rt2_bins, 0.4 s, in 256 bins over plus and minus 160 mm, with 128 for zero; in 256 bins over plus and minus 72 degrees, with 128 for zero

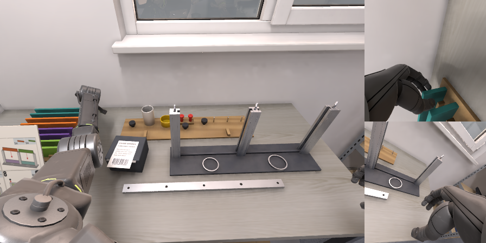R 488 -186 196, 1 2 -100, 100 9 1, 46, tips 12 10 105, 20 69 106, 5 69 106, -8 34 56, -18 33 50. L 440 794 50, -38 55 -74, -83 -56 0, 17, tips 13 -24 104, 20 -54 106, 5 -54 105, -8 -34 56, -18 -33 50. Base. Head 32 41. Camera 124 46 563, 63 40 -66, 53 -85 0

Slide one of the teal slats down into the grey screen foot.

0 128 128 128 128 128 128 108 128 128 128 128 128 128 128 128 128 128 128 128 128 128 128 128 128 128 128 128 128 200 128 128 128 128 128 128 128 128 128 128 128 128 128 128 128 128 128 128 128 128
